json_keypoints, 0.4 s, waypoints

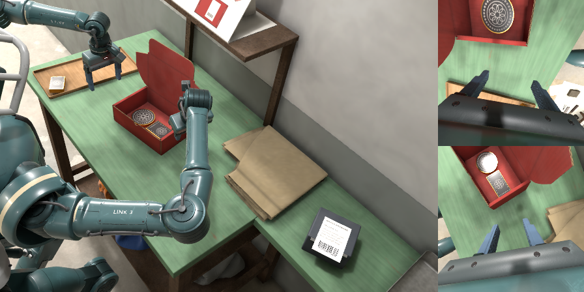R 496 -209 950, 23 34 -91, 94 -31 12, 50. L 484 165 916, 0 0 -100, -100 9 0, 90. Base. Camera -112 -774 1780, 56 41 -72, 67 -73 11
{"right": {"points": [468.4, -250.3, 1059.8, 462.5, -198.7, 946.2, 528.5, -220.0, 954.5]}, "left": {"points": [483.4, 165.0, 1035.9, 429.0, 169.9, 915.6, 538.9, 159.6, 916.2]}, "base": [0.0, 0.0, 0.000]}

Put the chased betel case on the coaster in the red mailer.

{"right": {"points": [468.7, -249.5, 1059.6, 462.9, -198.0, 945.8, 528.9, -219.4, 954.3]}, "left": {"points": [447.0, 279.7, 1005.9, 395.3, 301.5, 886.1, 497.5, 257.7, 885.7]}, "base": [-0.5, 0.1, 0.000]}
